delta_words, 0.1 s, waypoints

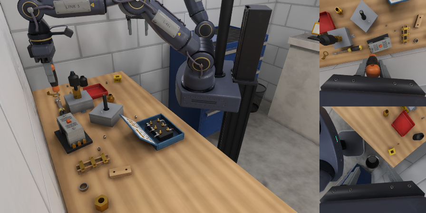R -113 282 1180, 0 100 0, -99 0 15, 76. L -380 320 707, 1 100 0, 27 0 -96, 33. Base. Camera 1425, 0 53 85, 100 0 0

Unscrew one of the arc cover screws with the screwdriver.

R right 0 tipaway 0 L left 2 down 2 away 2 cw 52 close 33 B500500499
